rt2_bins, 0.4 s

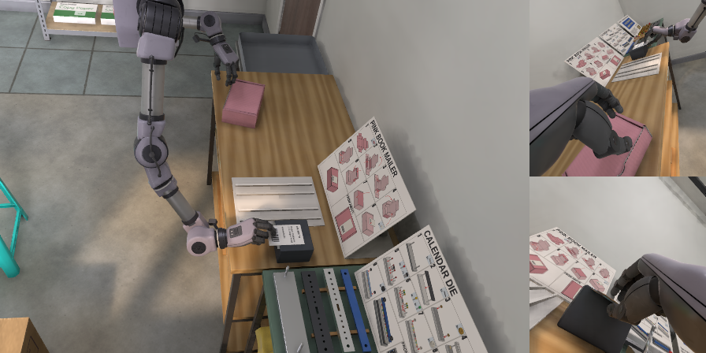R 365 -545 877, 90 -1 -44, 44 0 90, 13, tips 15 34 125, 22 63 126, 5 61 125, -11 40 66, -27 38 60. L 266 127 973, 0 -22 -97, -60 78 -18, 42, tips 15 -19 124, 23 -75 126, 5 -75 125, -11 -40 66, -27 -38 60. Base. Camera 75 -1330 2039, 20 65 -73, 98 -14 14

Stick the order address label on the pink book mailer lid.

0 128 128 128 128 128 128 254 128 133 128 127 121 128 128 123 128 128 128 128 128 128 128 128 128 128 128 128 128 143 128 128 128 128 128 128 128 128 128 128 128 128 128 128 128 128 128 128
